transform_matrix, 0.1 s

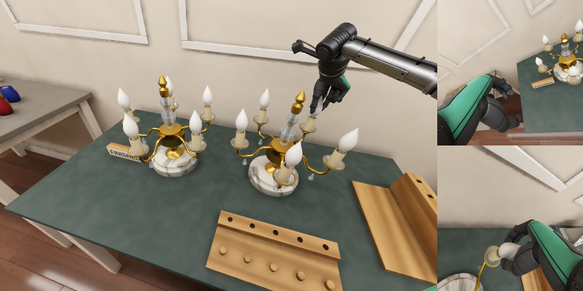R 579 -477 246, -2 3 -100, 39 -92 -3, 31, tips 15 23 124, 24 69 125, 7 68 125, -10 41 56, -22 42 52. L 536 326 462, 0 0 -100, -98 21 0, 43, tips 15 -18 124, 24 -76 125, 6 -76 125, -10 -40 66, -21 -39 59. Base. Head -14 32. Camera 155 -22 515, 73 -21 -65, -24 -97 4
right matrix: 0.922 0.388 -0.019 0.579 0.388 -0.921 0.028 -0.477 -0.007 -0.033 -0.999 0.246; gripper: 0.031; thumb: 0.015 0.023 0.124; index: 0.024 0.069 0.125; middle: 0.007 0.068 0.125; ring: -0.010 0.041 0.056; little: -0.022 0.042 0.052
left matrix: -0.205 -0.979 0.000 0.536 -0.979 0.205 -0.002 0.326 0.002 -0.001 -1.000 0.462; gripper: 0.043; thumb: 0.015 -0.018 0.124; index: 0.024 -0.076 0.125; middle: 0.006 -0.076 0.125; ring: -0.010 -0.040 0.066; little: -0.021 -0.039 0.059
base: 0.000 0.000 0.000
head: -0.250 0.556

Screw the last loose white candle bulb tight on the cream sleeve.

right matrix: 0.770 0.637 -0.022 0.579 0.638 -0.770 0.025 -0.477 -0.001 -0.033 -0.999 0.246; gripper: 0.037; thumb: 0.015 0.020 0.124; index: 0.024 0.073 0.125; middle: 0.007 0.072 0.125; little: -0.021 0.041 0.052
left matrix: -0.205 -0.979 0.000 0.536 -0.979 0.205 -0.002 0.326 0.002 0.000 -1.000 0.462; index: 0.024 -0.075 0.125; little: -0.022 -0.039 0.059
